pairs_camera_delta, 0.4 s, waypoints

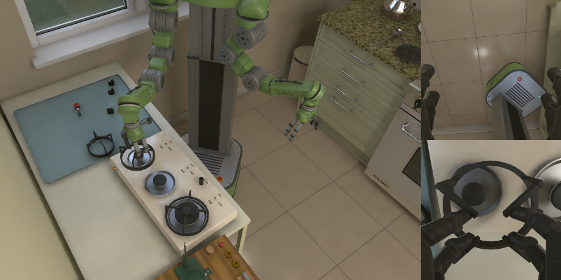R -314 36 1621, -3 65 76, 64 60 -49, 40, tips 18 -28 145, 18 28 146, -18 29 146, -18 -29 146. L 436 -46 1821, -3 66 75, -88 34 -33, 126, tips 18 74 147, 18 -74 147, -18 -74 147, -18 74 147. Base. Camera 2235, 3 -66 -75

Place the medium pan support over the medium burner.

R: position x=+89 y=+69 z=-54 rotation rx=-0.8 ry=+1.2 rz=+1.3 grip=-15 thumb thumb_x=+2 thumb_y=+34 thumb_z=-16 index index_x=-5 index_y=-49 index_z=-28 middle middle_x=-5 middle_y=-49 middle_z=-28 ring ring_x=-5 ring_y=+50 ring_z=-28 | L: position x=+1 y=+0 z=+0 | base forward=+0 left=+0 turn_left=+0.0
